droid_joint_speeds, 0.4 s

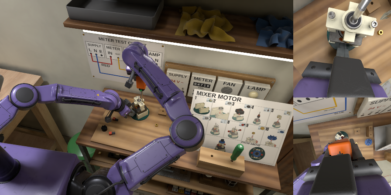R joints 129 55 69 100 -55 -98 76, 568 -273 288, 41 -3 -91, -7 -100 0, 46. L joints 101 -19 53 59 -63 -39 38, 556 -221 35, 35 -40 -85, -75 -66 0, 0. Torso joints 745. Base. Camera -128 -403 947, 66 10 -74, 16 -99 0

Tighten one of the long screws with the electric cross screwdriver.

[-0.03, 0.02, -0.02, 0.04, -0.06, 0.06, 0.00, 0.61, 0.00, 0.00, 0.00, 0.00, 0.00, 0.00, 0.00, 1.00, 0.000, 0.000, 0.000, 0.000]
